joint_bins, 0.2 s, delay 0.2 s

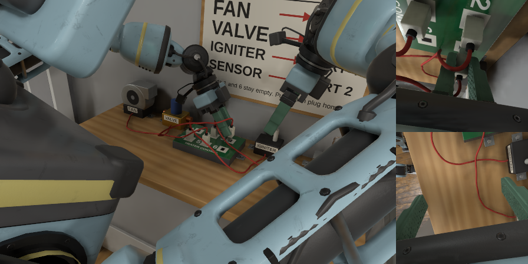R joints 153 26 -117 71 -42 83 114, 583 -141 175, -7 31 -95, 97 22 0, 100. L joints 140 16 -121 68 -37 48 134, 648 20 56, 12 -56 -82, 97 23 -1, 17. Torso joints 365. Base. Camera 63 -359 433, 67 56 -49, 66 -75 5

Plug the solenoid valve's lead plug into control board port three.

128 128 128 128 128 128 128 232 127 128 128 128 128 128 127 0 128 128 128 128
